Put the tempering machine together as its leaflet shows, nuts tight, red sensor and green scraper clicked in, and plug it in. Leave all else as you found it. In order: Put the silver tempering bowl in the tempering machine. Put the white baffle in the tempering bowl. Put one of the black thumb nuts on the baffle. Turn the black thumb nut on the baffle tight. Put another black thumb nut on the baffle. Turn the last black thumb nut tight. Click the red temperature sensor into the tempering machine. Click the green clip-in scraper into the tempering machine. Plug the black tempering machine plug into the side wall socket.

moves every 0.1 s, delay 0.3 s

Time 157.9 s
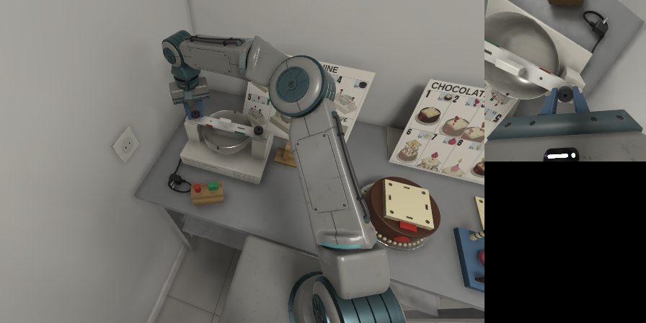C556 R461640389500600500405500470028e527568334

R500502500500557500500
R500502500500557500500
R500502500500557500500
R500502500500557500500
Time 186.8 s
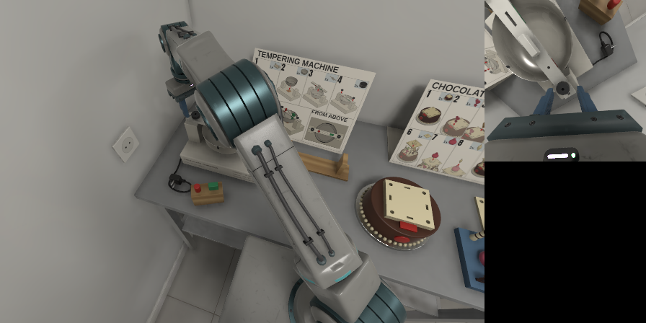C556 R461633387500600500428500430046e499555310

R504511450500477500500
R504510450500476500500
R505511452500477500500
R504513454500478500500
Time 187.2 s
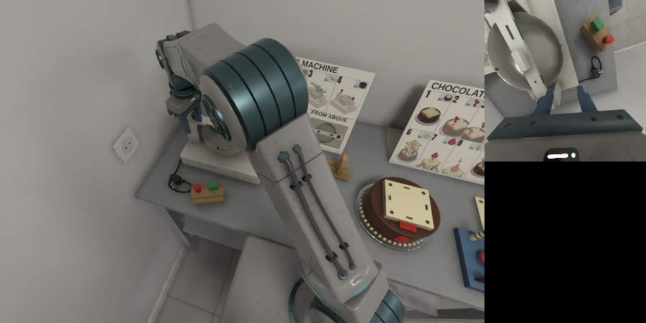C556 R463635370500600500453500412046e504543299

R504516459500480499500
R503519466499482499500
R503520472499485500500
R503520478500488500500
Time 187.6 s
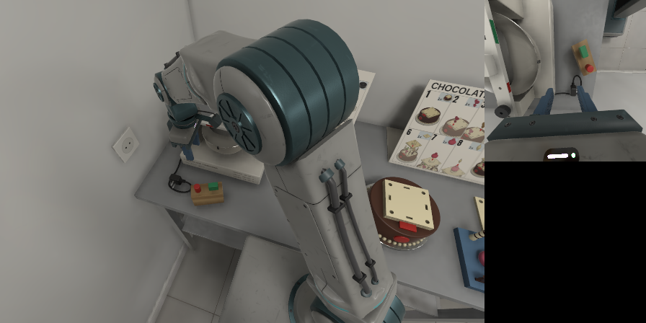C556 R465640349499600501486501401046e510534289

R502517482500490500500
R501513487500493500500
R500508492500496500500
R500503496
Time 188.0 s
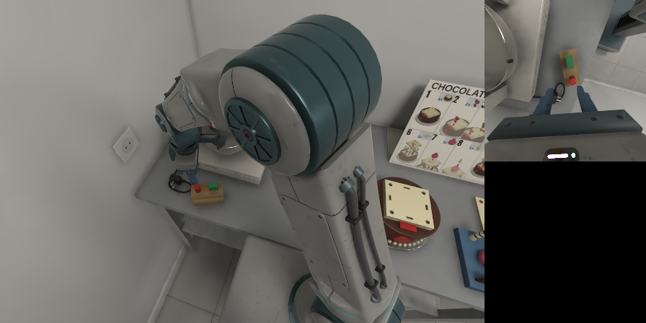C556 R466648336500600500509500400046e511532285

hold
hold
hold
hold
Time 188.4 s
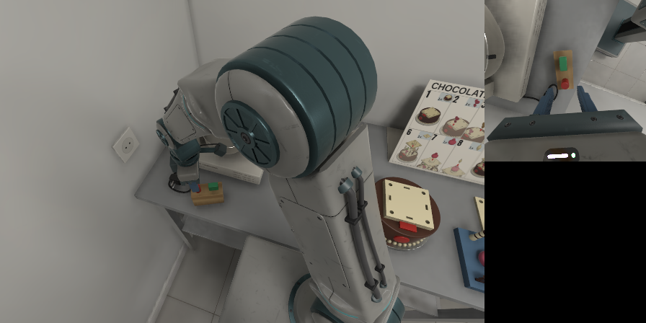C556 R467652332500600501516501401046e511532285

R500511501
R500521501500500500494
R500525501
R500521500500500500496
R500517499
R500513500
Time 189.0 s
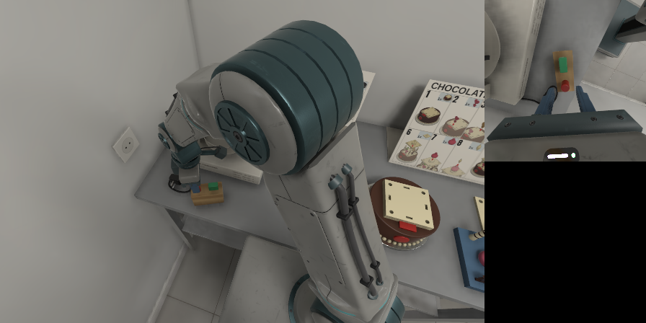C556 R466656333500600500516500401040e509534287

R500507500
hold
hold
R500500500500500500464
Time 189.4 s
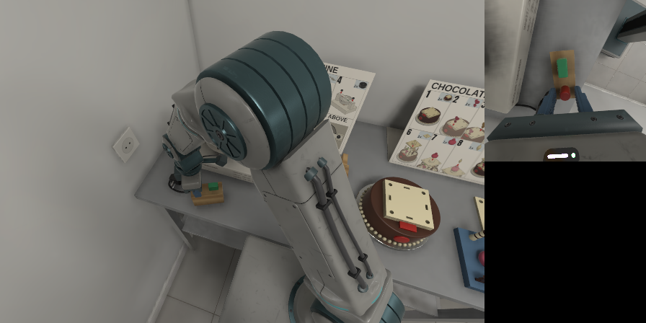C556 R466664333500600500516500401036e505537290

hold
hold
hold
hold
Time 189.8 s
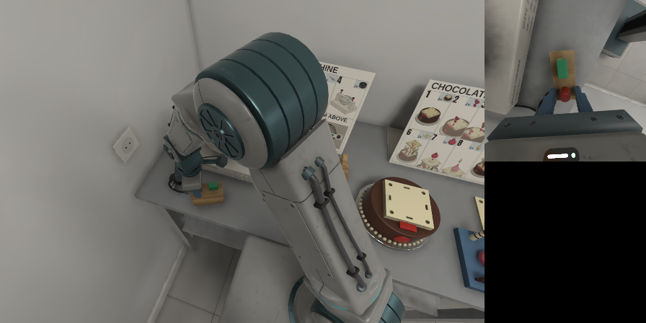C556 R466664332500600500516500401024e505538291

hold
R500487500
R500474500
R501466500
R501464500
R501459505499502500500
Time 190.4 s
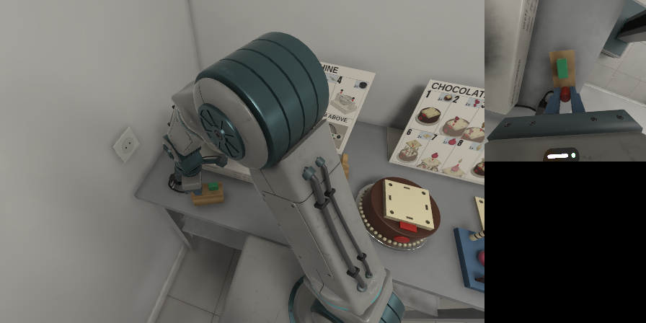C556 R467663332500600500516500401018e506537290

R502455511499505500500
R504455521500507500500
R505459531500509500500
R507468541500511500500
